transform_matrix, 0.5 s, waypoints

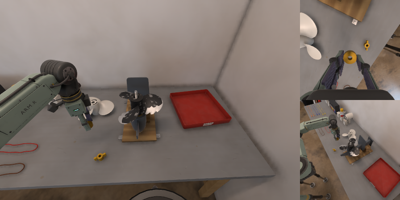R 533 337 163, 0 0 -100, -82 -57 0, 34. Base. Head 9 41. Camera 239 13 596, 74 12 -66, 16 -99 0
matrix: 0.567 -0.824 -0.001 0.533 -0.824 -0.567 0.002 0.337 -0.002 -0.001 -1.000 0.163; gripper: 0.034
base: 0.000 0.000 0.000
head: 0.157 0.721

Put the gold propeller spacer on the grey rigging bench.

matrix: 0.568 -0.823 0.003 0.533 -0.823 -0.568 0.003 0.338 -0.001 -0.004 -1.000 0.049; gripper: 0.027
head: 0.155 0.721
